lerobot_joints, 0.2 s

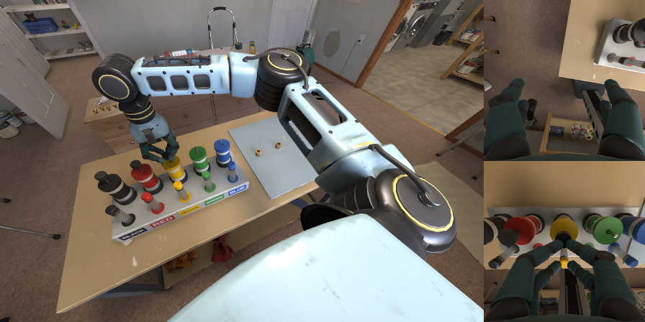R joints 101 18 -93 81 100 -92 163, 502 -38 225, 0 -1 -100, -17 -99 1, 4, tips 18 -10 132, 19 10 131, -19 12 131, -19 -12 131. L joints -15 130 20 99 -52 85 -71, 442 362 323, 0 0 -100, 0 -100 0, 112, tips 19 66 131, 19 -66 131, -19 -66 131, -19 66 131. Torso joints 718. Base. Head -35 52. Camera 115 -42 591, 50 -36 -79, -58 -81 0
{"right_j1.pos": 100.6, "right_j2.pos": 18.1, "right_j3.pos": -93.4, "right_j4.pos": 81.0, "right_j5.pos": 99.7, "right_j6.pos": -91.8, "right_j7.pos": 162.6, "right_grip.pos": 3, "right_thumb_x.pos": 18.3, "right_thumb_y.pos": -9.5, "right_thumb_z.pos": 131.6, "right_index_x.pos": 18.6, "right_index_y.pos": 10.3, "right_index_z.pos": 131.4, "right_middle_x.pos": -18.6, "right_middle_y.pos": 12.3, "right_middle_z.pos": 131.2, "right_ring_x.pos": -18.6, "right_ring_y.pos": -12.4, "right_ring_z.pos": 131.3, "left_j1.pos": -15.4, "left_j2.pos": 129.9, "left_j3.pos": 19.7, "left_j4.pos": 98.5, "left_j5.pos": -52.1, "left_j6.pos": 84.7, "left_j7.pos": -70.8, "left_grip.pos": 100, "left_thumb_x.pos": 18.6, "left_thumb_y.pos": 66.1, "left_thumb_z.pos": 131.0, "left_index_x.pos": 18.6, "left_index_y.pos": -66.1, "left_index_z.pos": 131.0, "left_middle_x.pos": -18.6, "left_middle_y.pos": -66.1, "left_middle_z.pos": 131.0, "left_ring_x.pos": -18.6, "left_ring_y.pos": 66.1, "left_ring_z.pos": 131.0, "t1.pos": 717.8, "forward.pos": 0.0, "left.pos": 0.0, "turn_left.pos": 0.0, "pan.pos": -35.5, "tilt.pos": 51.9}

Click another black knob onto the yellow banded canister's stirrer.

{"right_j1.pos": 100.2, "right_j2.pos": 18.2, "right_j3.pos": -93.6, "right_j4.pos": 81.2, "right_j5.pos": 99.3, "right_j6.pos": -91.4, "right_j7.pos": 162.7, "right_grip.pos": 0, "right_thumb_x.pos": 18.3, "right_thumb_y.pos": -4.5, "right_thumb_z.pos": 131.6, "right_index_x.pos": 18.6, "right_index_y.pos": 4.8, "right_index_z.pos": 131.4, "right_middle_x.pos": -18.6, "right_middle_y.pos": 7.3, "right_middle_z.pos": 131.2, "right_ring_x.pos": -18.6, "right_ring_y.pos": -7.4, "right_ring_z.pos": 131.2, "left_j1.pos": -15.4, "left_j2.pos": 129.9, "left_j3.pos": 19.7, "left_j4.pos": 98.5, "left_j5.pos": -52.1, "left_j6.pos": 84.7, "left_j7.pos": -70.8, "left_grip.pos": 100, "left_thumb_x.pos": 18.6, "left_thumb_y.pos": 66.1, "left_thumb_z.pos": 131.0, "left_index_x.pos": 18.6, "left_index_y.pos": -66.1, "left_index_z.pos": 131.0, "left_middle_x.pos": -18.6, "left_middle_y.pos": -66.1, "left_middle_z.pos": 131.0, "left_ring_x.pos": -18.6, "left_ring_y.pos": 66.1, "left_ring_z.pos": 131.0, "t1.pos": 717.8, "forward.pos": 0.1, "left.pos": 0.0, "turn_left.pos": 0.0, "pan.pos": -35.5, "tilt.pos": 51.9}
